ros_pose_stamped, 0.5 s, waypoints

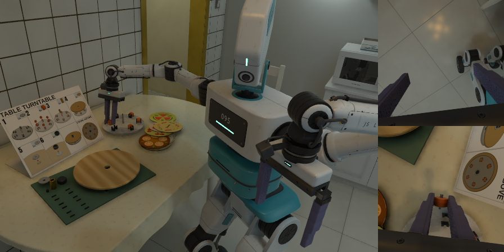R 350 -684 102, 16 13 -98, 60 -80 0, 27. L 270 385 342, 0 0 -100, 0 -100 0, 128. Base. Camera 711 696 820, -46 -76 -47, -87 50 5
right_pose: {position: {x: 0.3497, y: -0.6838, z: 0.1021}, orientation: {x: -0.944, y: -0.315, z: -0.097, w: 0.035}}
right_gripper: {position: 0.0269}
left_pose: {position: {x: 0.2698, y: 0.3848, z: 0.3422}, orientation: {x: 1.000, y: 0.000, z: 0.000, w: 0.001}}
left_gripper: {position: 0.1280}
base: {forward: 0.0000, left: 0.0000, turn_left: 0.000}

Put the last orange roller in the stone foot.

right_pose: {position: {x: 0.3172, y: -0.7363, z: 0.0828}, orientation: {x: -0.938, y: -0.331, z: -0.093, w: 0.034}}
right_gripper: {position: 0.0179}
left_pose: {position: {x: 0.2691, y: 0.3853, z: 0.3422}, orientation: {x: 1.000, y: 0.000, z: 0.000, w: 0.001}}
base: {forward: -0.0003, left: 0.0000, turn_left: 0.000}
